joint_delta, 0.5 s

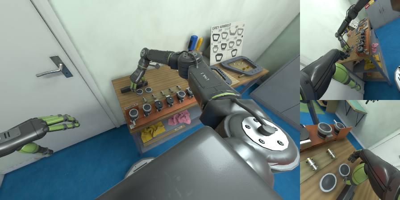R joints 84 31 -102 45 135 -82 -101, 554 -220 48, -2 0 -100, -30 95 1, 57, tips 15 11 124, 24 83 125, 7 83 125, -10 40 66, -21 39 59. L joints 54 84 -52 134 114 -44 -31, 335 171 196, 10 -29 -95, -33 89 -31, 96, tips 15 12 123, 21 -106 124, 4 -106 125, -13 -107 122, -28 -104 102. Torso joints 410. Base. Head -30 52. Camera 87 -37 552, 53 -31 -79, -50 -87 0

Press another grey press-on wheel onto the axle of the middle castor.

R466485510467491509474501t500500500i500500500m500500500r500500500l500500500 B500500500
